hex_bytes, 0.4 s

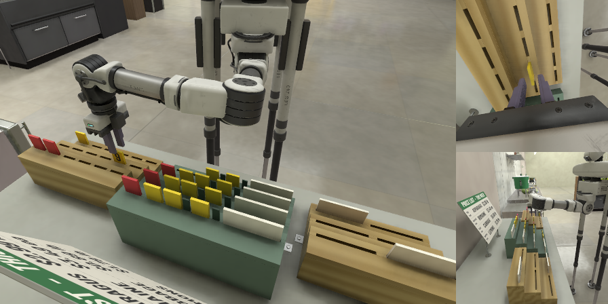R -315 485 606, 0 100 0, 36 0 93, 25. Base. Camera 623, 1 64 77, 100 -1 0

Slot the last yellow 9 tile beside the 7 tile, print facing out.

8207F4929800800800C61800800800
